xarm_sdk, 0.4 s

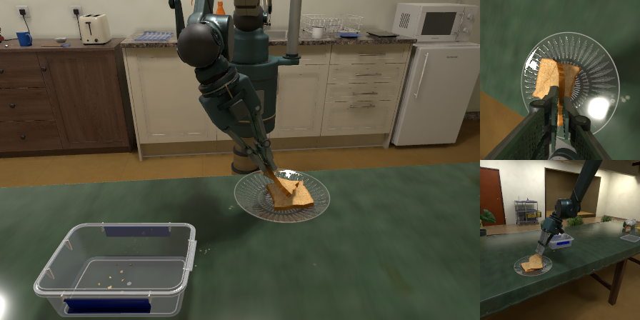R 890 -76 110, 1 47 -88, 25 -86 -45, 6. Camera 1585 -212 491, -88 10 -47, 11 99 0
arm.set_servo_cartesian([890.3, -76.3, 110.0, -153.0, -7.1, 12.4])
arm.set_gripper_position(32)

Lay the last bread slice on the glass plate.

arm.set_servo_cartesian([894.3, -95.9, 77.2, -152.5, -6.8, 10.8])
arm.set_gripper_position(42)
